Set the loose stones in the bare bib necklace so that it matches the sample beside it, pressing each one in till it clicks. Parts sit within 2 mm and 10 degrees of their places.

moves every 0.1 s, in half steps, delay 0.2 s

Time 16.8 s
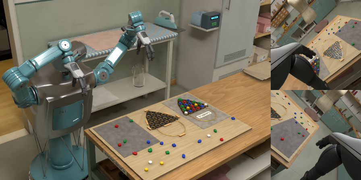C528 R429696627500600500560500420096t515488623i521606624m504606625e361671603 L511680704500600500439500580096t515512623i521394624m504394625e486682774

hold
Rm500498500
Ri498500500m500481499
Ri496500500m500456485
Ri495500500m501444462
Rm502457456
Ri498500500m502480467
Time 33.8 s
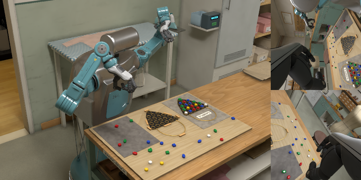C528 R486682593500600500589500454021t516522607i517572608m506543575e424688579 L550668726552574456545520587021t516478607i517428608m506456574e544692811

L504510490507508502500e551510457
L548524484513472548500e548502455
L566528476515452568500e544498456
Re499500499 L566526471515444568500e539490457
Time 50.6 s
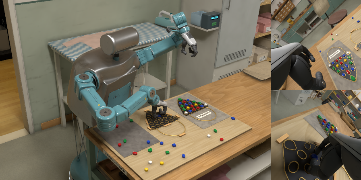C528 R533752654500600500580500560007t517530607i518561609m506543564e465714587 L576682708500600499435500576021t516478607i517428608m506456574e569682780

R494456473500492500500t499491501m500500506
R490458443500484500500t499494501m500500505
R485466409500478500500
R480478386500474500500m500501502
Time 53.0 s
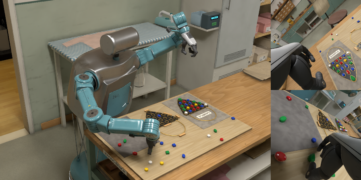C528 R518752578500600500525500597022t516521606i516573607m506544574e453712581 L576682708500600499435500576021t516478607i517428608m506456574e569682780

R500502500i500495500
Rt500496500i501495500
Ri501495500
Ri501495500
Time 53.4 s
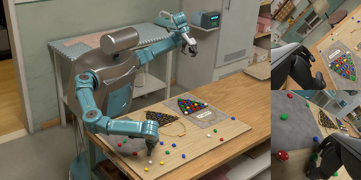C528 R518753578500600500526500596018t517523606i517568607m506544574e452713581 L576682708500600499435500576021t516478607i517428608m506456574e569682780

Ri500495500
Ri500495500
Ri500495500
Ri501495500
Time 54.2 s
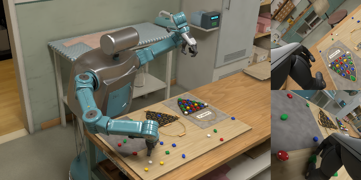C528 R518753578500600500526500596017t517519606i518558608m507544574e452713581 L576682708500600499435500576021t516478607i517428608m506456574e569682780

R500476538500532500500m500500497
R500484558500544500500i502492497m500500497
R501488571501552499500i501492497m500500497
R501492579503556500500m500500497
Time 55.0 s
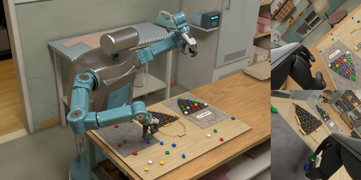C528 R518745600500600499574501567014t517523608i518560609m507544567e435711578 L576682708500600499435500576021t516478607i517428608m506456574e569682780

R502500581503562500500m500500497
R501500582501562499500
R501500582500562500500
R502500581503562500500
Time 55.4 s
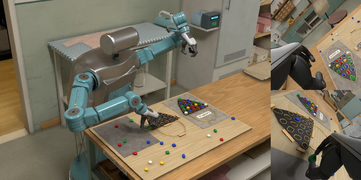C528 R518745617500600499596501528014t517523608i518560609m507544564e432709577 L576682708500600499435500576021t516478607i517428608m506456574e569682780

R504500579503562500500
R502500578501562499500
R501500579501562499500e633490547
R501500582500562500500e641464564
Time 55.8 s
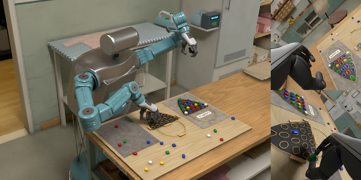C528 R519745634500600500599500484014t517523608i518560609m507544563e447709579 L576682708500600499435500576021t516478607i517428608m506456574e569682780

R502502581500562500500e637440583
R501504579500560500500e622438596
R501506576500556500500e603446603
R501508568500550500500e580454595
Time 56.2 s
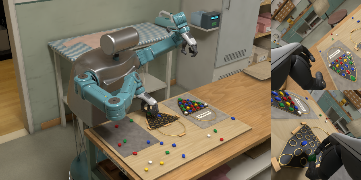C528 R519746651500600500582500443014t517523608i518560609m507544563e475702592 L576682708500600499435500576021t516478607i517428608m506456574e569682780

R500512552500540500500e553456579
R501522530501524501500e527466549
R501526510e508476520
R500518500501502499500e500486506
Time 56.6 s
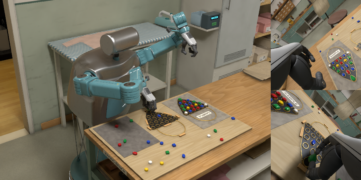C528 R519748663500600499560499420014t517523608i518560609m507544563e493692612 L576682708500600499435500576021t516478607i517428608m506456574e569682780

hold
Rt498504497m500501499
hold
hold
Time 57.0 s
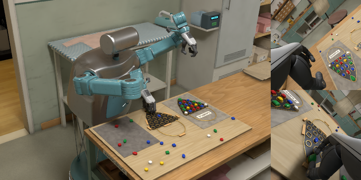C528 R519751664500600500558499418014t517523608i518560609m507544563e494688615 L576682708500600499435500576021t516478607i517428608m506456574e569682780

R500500500500494500500e497492497
R500502497500490500500e493482496
R500506497e494482497
R500512497e499488501
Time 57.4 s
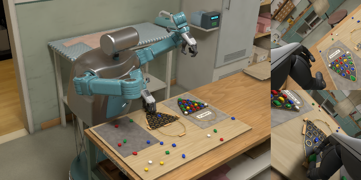C528 R519751664500600500560500420015t517523608i518560609m507545562e494688615 L576682708500600499435500576021t516478607i517428608m506456574e569682780

Re500494503
hold
hold
hold
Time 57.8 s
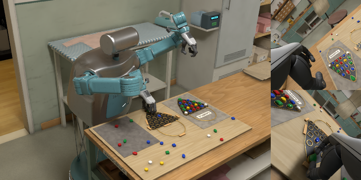C528 R519752664501600500562500421015t517523607i518561609m507545562e493685615 L576682708500600499435500576021t516478607i517428608m506456574e569682780

R500508497
R500506497t499502499i501495498 L501500499
R500502497t499500500i500499500e499488501
R500500497t500499500i500501500e498484504
R500498497t500498500i500502500e498490504
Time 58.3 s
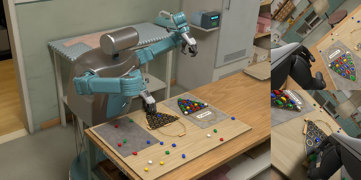C528 R519752664501600500561500421015t517523607i518561609m507545562e493685615 L576682708500600499435500576021t516478607i517428608m506456574e569682780

R499494499t500497500i500503500e498492504
R500484500t500497500i500503500e494478503
R507484493i499506499m500499503e490476498
R520492481t500500499i499507499m500499506
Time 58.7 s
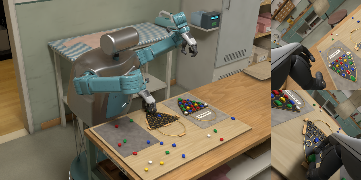C528 R519751663500600500561500421019t517520607i518563609m507545562e492682615 L576682707500600499435500576021t516478607i517428608m506456574e569682780

R522514482t500502500m500500507
R510540496t500504500m500500506
R501544507t500504499m500500506
R500540503t502503502
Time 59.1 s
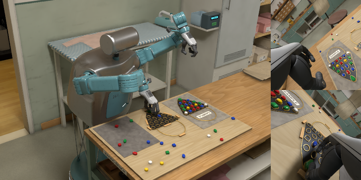C528 R522751661500600500561500421022t516521606i517570608m507544569e491680614 L576682707500600499435500576021t516478607i517428608m506456574e569682780

R502536496499500501500
Rt504498505
Rt505498505
R502530493t505497505
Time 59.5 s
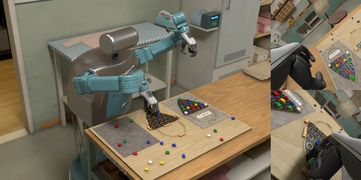C528 R522752662500600502562501421016t514526603i517570608m507544573e491681614 L575682708500600499435501576021t516478607i517428608m506456574e569682780

R503502489t506496505
R505472485496498498500t506495506m500500501
R501460477496486498500t504495506
R492460469497470497500t499499501
R487472449499458499500t497501498e427476426
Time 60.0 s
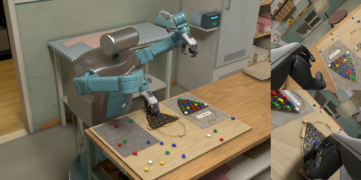C528 R522750661499600501562501422019t519523607i517570608m507544574e490680613 L576682707500600499435500576021t516478607i517428608m506456574e569682780

R483480430500450500500
R481484419500444500500
R478488413500442500500
R477492409500440500500
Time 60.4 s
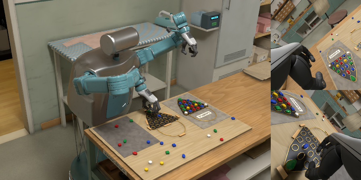C528 R520743650500600500581500442020t518522607i517570608m507544574e476676598 L576682708500600499435500576021t516478607i517428608m506456574e569682780

R478496407499440501500
R477498406499440501500
R478500407500440500500e370532483
R480500409500442500500e394528493
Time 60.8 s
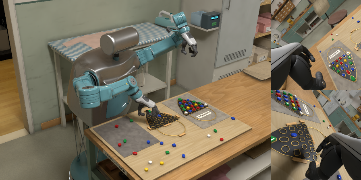C528 R515741632500600500598500481020t517522606i517570608m507544574e444683581 L576682708500600499435501576021t516478607i517428608m506456574e569682780

R480498409499442499500
R480500409499442501500
R480502409499440501500
R480504409500438500500
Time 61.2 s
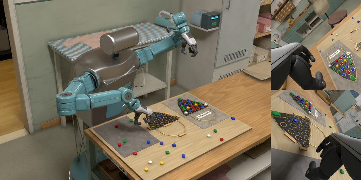C528 R511741613500600500597500523020t517522606i517570608m507544574e421690579 L576682708500600499435501576021t516478607i517428608m506456574e569682780

R480504409499438499500
R478506410499438499500
R480512412500440500500
R481518416499442501500e555506494
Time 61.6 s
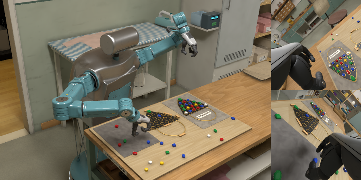C528 R506741593500600500579500562020t517522606i517570608m507544574e419695578 L576682708500600499435500576021t516478607i517428608m506456574e569682780

R484522425497444500500e558504497
R489526445497450500500e559504499
R492528466499460501500
R495520483497474503500
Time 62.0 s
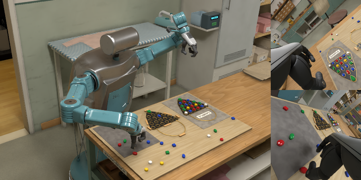C528 R502744575501600501547499588020t517522606i517570608m507544574e428697577 L576682707500600499435500576021t516478607i517428608m506456574e569682780

R499510493
hold
hold
hold
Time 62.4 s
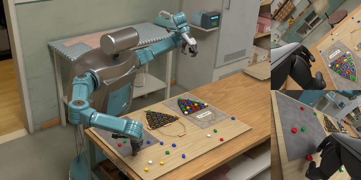C528 R501748571500600500528500596020t517522606i517570608m507544574e436698577 L576682708500600499435500576021t516478607i517428608m506456574e569682780

R496512501500498500500t500505500i501494500
R490522501
R492524500500496500500
R496516501t500503500i500494500
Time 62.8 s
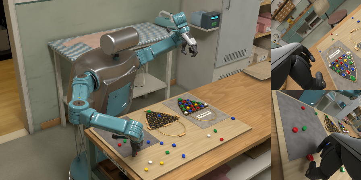C528 R500750571500600500527500596017t517524606i517568608m507544574e436698577 L576682708500600499435500576021t516478607i517428608m506456574e569682780

R499508501500496500500i500495500
Rt500502500i500494500
Rt501503500i501494500
Rt501504500i501494500
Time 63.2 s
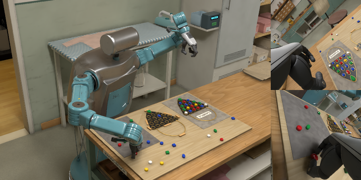C528 R499753571500600500525500597009t517528607i518561608m507544574e435700577 L576682708500600499435500576021t516478607i517428608m506456574e569682780

Rt500504500i501494500
Rt500500499i500499499
Rt500502498i501497497m500500499
Rt500504497i501495496m500500497
